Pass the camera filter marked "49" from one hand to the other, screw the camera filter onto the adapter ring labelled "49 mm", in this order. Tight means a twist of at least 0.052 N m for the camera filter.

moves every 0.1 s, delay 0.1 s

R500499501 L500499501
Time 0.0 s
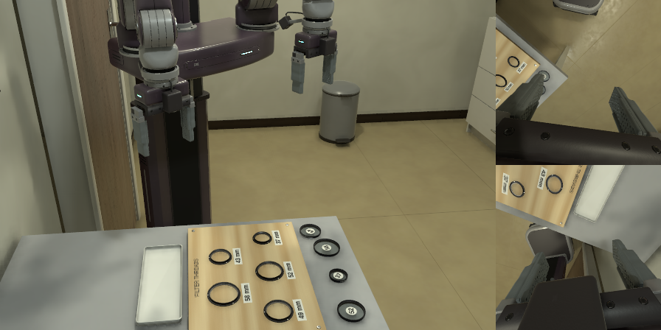C529 R459615476500600501424500435094e446504519 L537604538500600500576500565094e521498584

R500501502 L500501501
R500507502e500508500 L500507501e500508500
R500515502e500516500 L500515502e500516501
R500522501e500523499 L500522502e500522500
R500526501e501525497 L500526501e501524497
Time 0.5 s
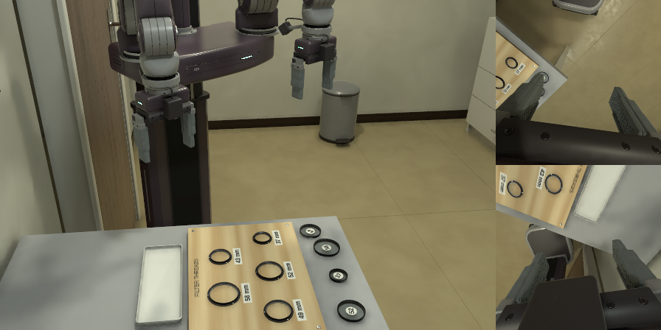C529 R459621476500600501424500435094e446509519 L537610538500600500576500565094e521504584

R500525501e501524498 L500526501e501524497
R500521501e500522500 L500522501e500522499
R500519501e500521501 L500520502e500521501
R500519501e500521500 L500520502e500521501
R500521501e500522499 L500521502e500522500
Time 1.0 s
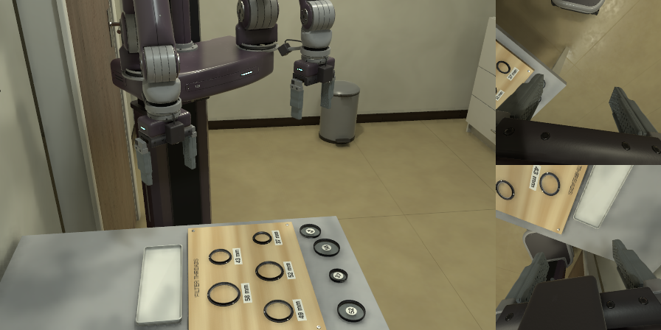C529 R459633476500600501424500435094e446521518 L537623538500600500576500565094e521515583

R500521501e500522500 L500521501e500522500
R500519501e500521501 L500520501e500522501
R500515501e499519504 L500515501e499520503
R500508502e499512503 L500508501e499512503
hold
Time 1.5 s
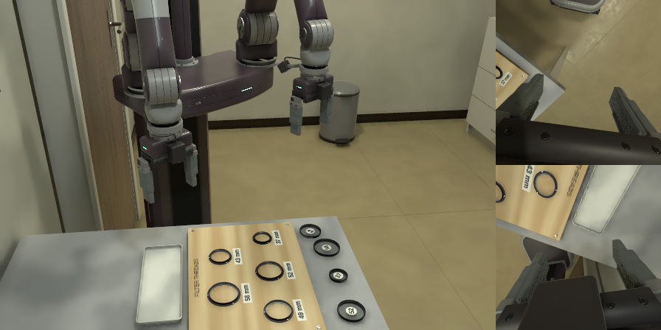C529 R459642476500600501424500435094e446531519 L537632538500600500576500565094e521525584

hold
hold
hold
L500500501
L500502499500497500500
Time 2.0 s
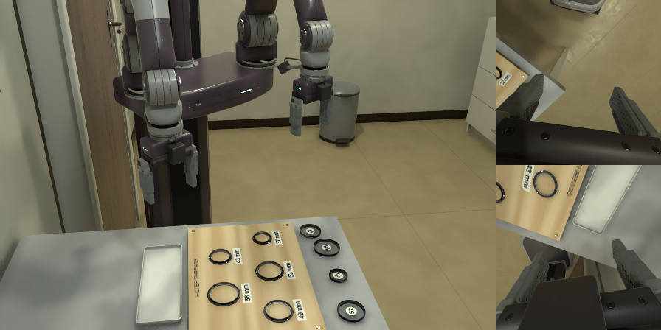C529 R459642476500600501424500435094e446531519 L537632538500600500576500565094e521525584

L500504496501493501500
L500508490501487502500
L500512485502481503500
L500515482503476505500
L500517479504473507500
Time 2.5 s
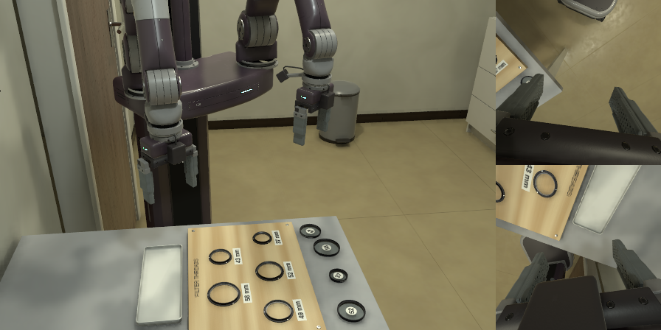C529 R459642476500600501424500435094e446531519 L537637531495600503556500583094e523531576

L499518478503472509500
L498518479503471510500
L498518480502472512500
L498517480501472513500
L497517480500473515500
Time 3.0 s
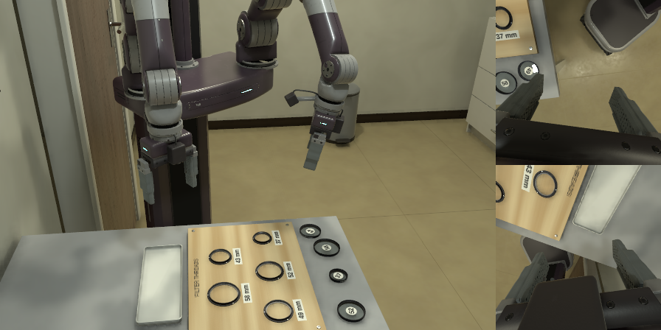C529 R459642476500600501424500435094e446531519 L536646520474596502508500600094e531545566

L498516479498473516500
L498516480496473516500
L498515480495473516500
L498514481493474517500
L499514481492475517500
